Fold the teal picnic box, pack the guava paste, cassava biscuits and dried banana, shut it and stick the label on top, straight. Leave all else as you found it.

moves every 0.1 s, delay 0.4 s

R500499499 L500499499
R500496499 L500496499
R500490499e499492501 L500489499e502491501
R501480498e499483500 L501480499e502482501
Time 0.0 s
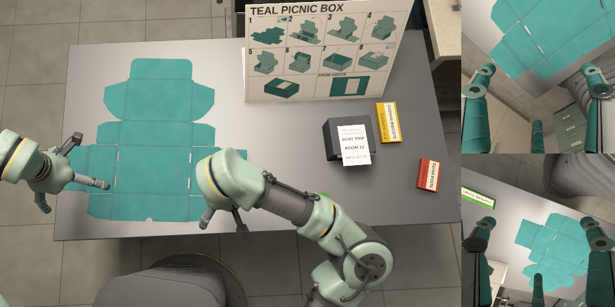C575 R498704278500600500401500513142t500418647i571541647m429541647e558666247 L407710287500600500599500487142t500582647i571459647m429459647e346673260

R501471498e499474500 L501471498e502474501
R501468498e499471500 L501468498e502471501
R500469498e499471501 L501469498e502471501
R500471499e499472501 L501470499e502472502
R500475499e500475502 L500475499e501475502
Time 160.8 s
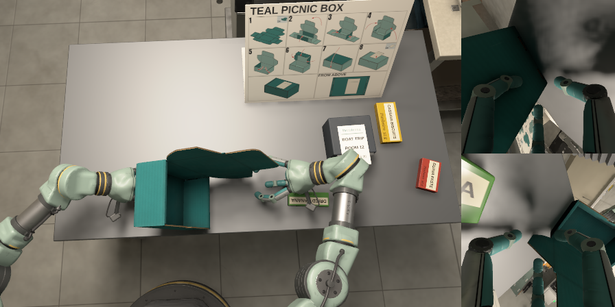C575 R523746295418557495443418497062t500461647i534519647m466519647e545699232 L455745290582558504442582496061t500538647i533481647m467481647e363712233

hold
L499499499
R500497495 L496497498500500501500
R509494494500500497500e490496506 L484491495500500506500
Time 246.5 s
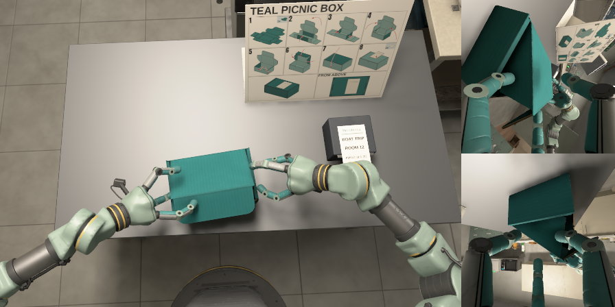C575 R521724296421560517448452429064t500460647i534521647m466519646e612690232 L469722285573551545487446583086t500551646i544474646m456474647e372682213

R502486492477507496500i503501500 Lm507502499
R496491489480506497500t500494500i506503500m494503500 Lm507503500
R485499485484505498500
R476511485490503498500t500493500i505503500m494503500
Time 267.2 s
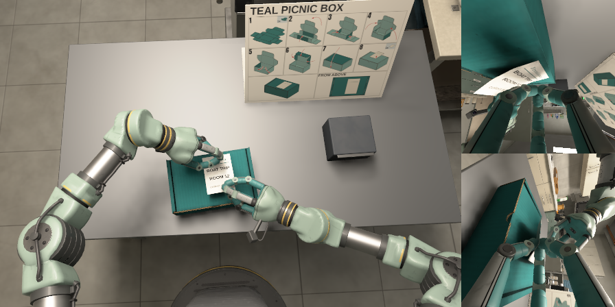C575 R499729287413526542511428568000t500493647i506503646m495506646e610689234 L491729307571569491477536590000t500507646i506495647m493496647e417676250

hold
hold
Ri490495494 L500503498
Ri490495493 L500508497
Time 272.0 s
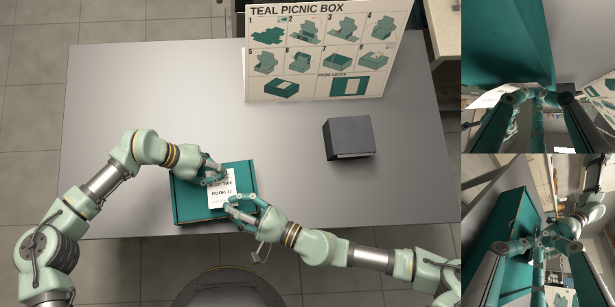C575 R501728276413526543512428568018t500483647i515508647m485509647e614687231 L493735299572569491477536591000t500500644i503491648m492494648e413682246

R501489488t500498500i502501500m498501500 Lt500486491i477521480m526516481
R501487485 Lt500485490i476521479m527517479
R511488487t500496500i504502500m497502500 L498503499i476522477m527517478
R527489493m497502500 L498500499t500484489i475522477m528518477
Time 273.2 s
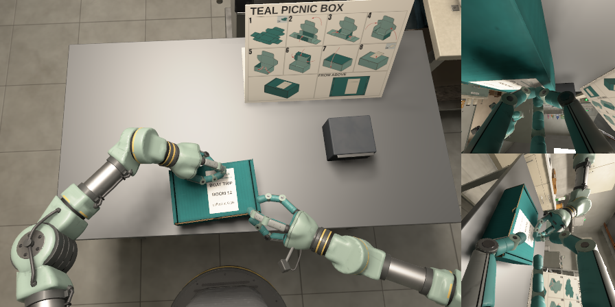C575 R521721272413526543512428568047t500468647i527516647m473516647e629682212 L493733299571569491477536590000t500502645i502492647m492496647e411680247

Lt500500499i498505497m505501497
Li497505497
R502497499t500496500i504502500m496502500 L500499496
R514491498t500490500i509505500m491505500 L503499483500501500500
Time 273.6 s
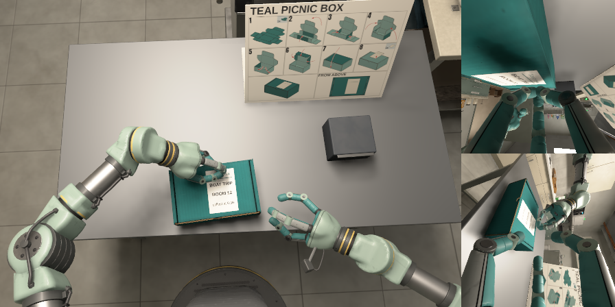C575 R529720272413526543512428568050t500467647i528516647m471517647e632684204 L493732299571569491477536590000t500504646i503493647m491496648e411679247

R528484498t500497500i503502500m497502500 L506500472500502500500
R539478497t500492500i508505500m492505500 L505504473
R542477497t500487500i512507500m488507500 L503508482
R531482498 L500511492500501500500
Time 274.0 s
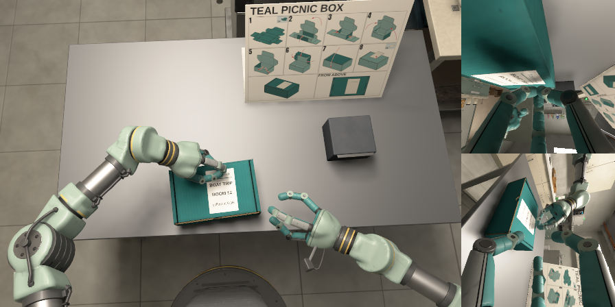C575 R530719273413526543512428568058t500463647i532518647m468518647e633683203 L493732298571569491477536591000t500505645i504493647m491496647e411679246

R517490499 L499512497
L499509499
L499503499t500499499
L499496498t500489493i483512487m519509487
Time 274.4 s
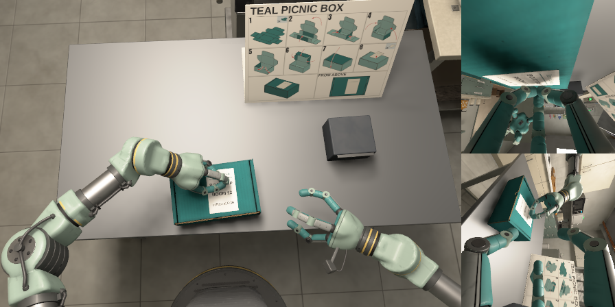C575 R543713272414526543512428568084t500450647i543525647m457525647e637677195 L495734292571570490478536591000t500505645i504493647m491496647e408681244

L499489496t500479484i471520471m531516472
L501487484t500474479i466522462m536519463
L503489474t500479484i472519471m531515472
L502498474t500486490i479515481m524511481
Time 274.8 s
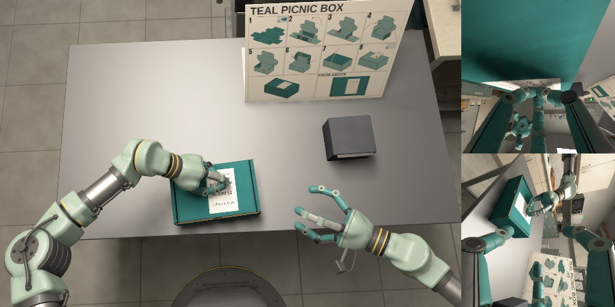C575 R544712272413526543512428568090t500447647i546527647m454527647e638677194 L495735292571569489479536591000t500504644i504493647m492496647e408682244

L501506482t500493495i487512489m517506489
L500510492t500499498i495508495m509501495
L500511497t500508502i506501502m500496502
L500508499t500508502m500495502
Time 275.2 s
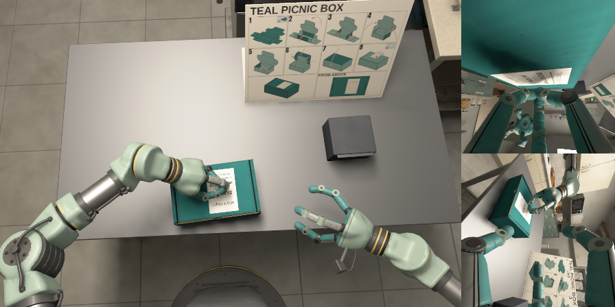C575 R544712272413526543512428568090t500447647i546527647m454527647e638677194 L496733285571570489479536591000t500502643i501492645m492497646e404681243

L500503499t500507502i504501502m500496502
L499495498t500508503m502499501
L499488496i501502501m503501500
L501487486t500510503i503500500m501500499
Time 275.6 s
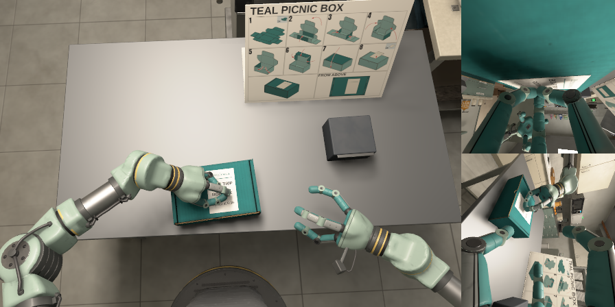C575 R544712272413526543512428568090t500447647i546527647m454527647e638677194 L496736285571569489479536591002t500506642i505492646m491493648e404683242

L503490475t500494496i487509490m515509489
L503499475t500480487i473516475m528517474
L501506483t500472481i466520465m534520464
L500510492t500477484i468517468m533517467
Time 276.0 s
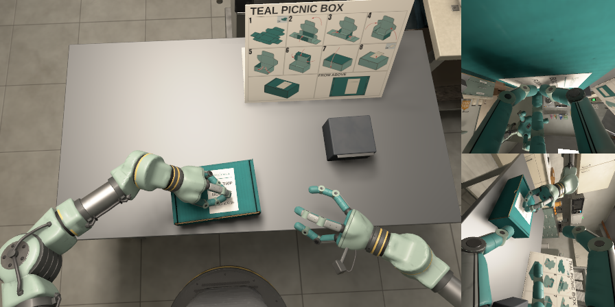C575 R544712272413526543512428568090t500447647i546527647m454527647e638677194 L496733283571570489479536591007t500515645i507494647m492494648e403682242

L499511497t500478486
L499508499i468517469
L499501499t500509505i505496503m495496503
L495483499t500506505
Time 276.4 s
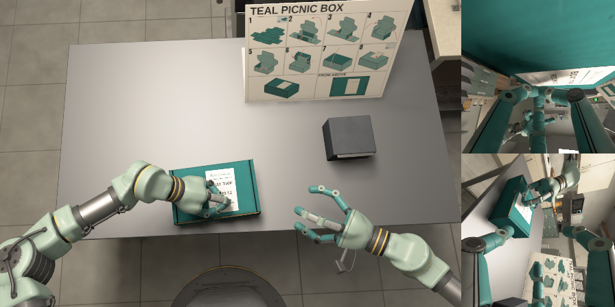C575 R544712272413526543512428568090t500447647i546527647m454527647e638677194 L497735277571570489479536591000t500507641i504498643m495499644e401683240

L488466499t500511505i511494503m490493502
L473456501t500511503i509495501
L458456501t500505500i506497500m495497500
R499498498 L446462499t500508500i509495500m492495500
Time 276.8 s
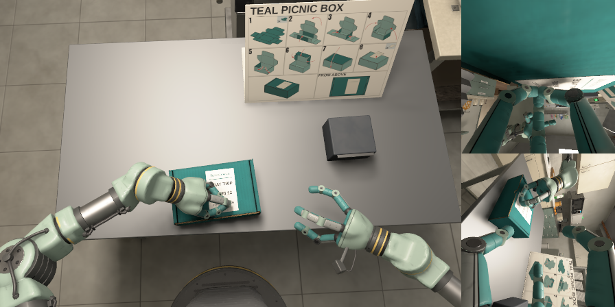C575 R544712272413526543512428568090t500447647i546527647m454527647e638677194 L496735277571569489479536591002t500510644i507496645m492496646e400684239

L440468497t500503500i504498500m496498500
L437474495t500510500i510494500m490494500
L436480492t500503500i504498500m496498500
L435483490t500510500i510494500m490494500
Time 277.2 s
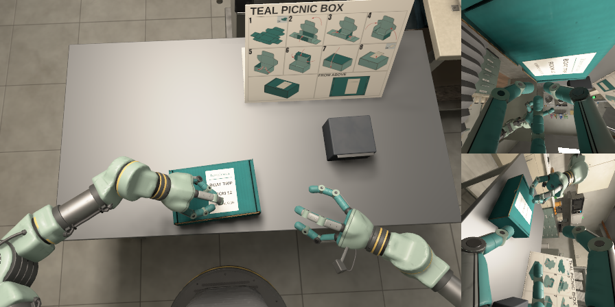C575 R544712272413526543512428568090t500447647i546527647m454527647e638677194 L483721278571570489479536591025t500521646i517490646m483490647e392676237

L438486490t500516500i514492500m486492500
L455489492t500523500i520488500m480488500
L475494495t500520500i518490500m482490500
hold
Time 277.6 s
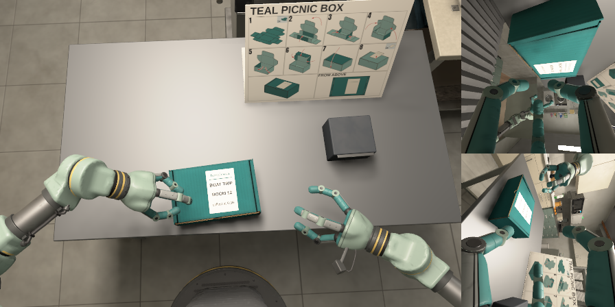C575 R544712272414526543512428568090t500447647i546527647m454527647e638677194 L465715276571570489479536591039t500528647i524486646m476486647e379670228

hold
hold
hold
hold
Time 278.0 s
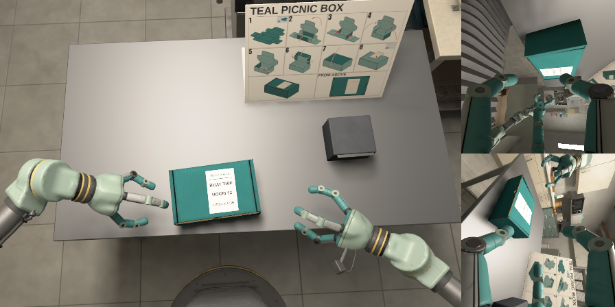C575 R544712272414526543512428568090t500447647i546527647m454527647e638677194 L454713275571569489479536591086t500552647i544475647m456475647e374668222

hold
hold
hold
hold
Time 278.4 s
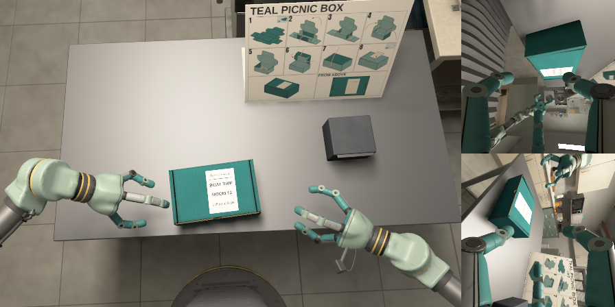C575 R544712272413526543512428568090t500447647i546527647m454527647e638677194 L454713275571569489479536591090t500553647i546474646m454474647e374668222

hold
hold
hold
hold
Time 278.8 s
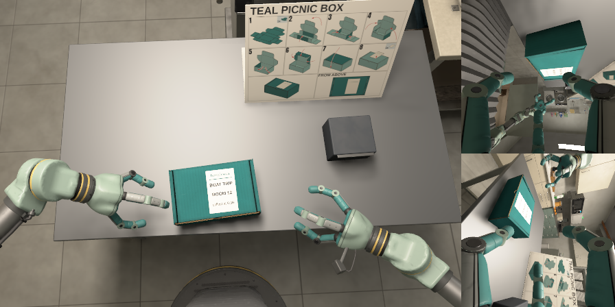C575 R544712272414526543512428568090t500447647i546527647m454527647e638677194 L454713275571569489479536591090t500553647i546474646m454474647e374668222

hold
hold
hold
hold
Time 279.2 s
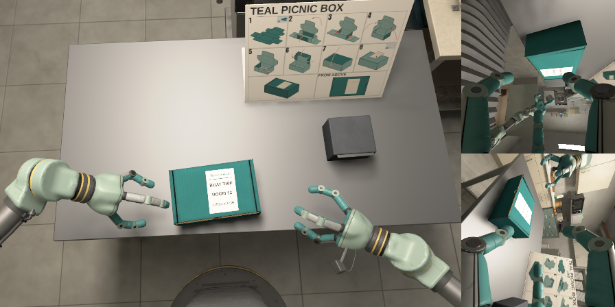C575 R544712272414526543512428568090t500447647i546527647m454527647e638677194 L454713275571569489479536591090t500553647i546474646m454474647e374668222

done
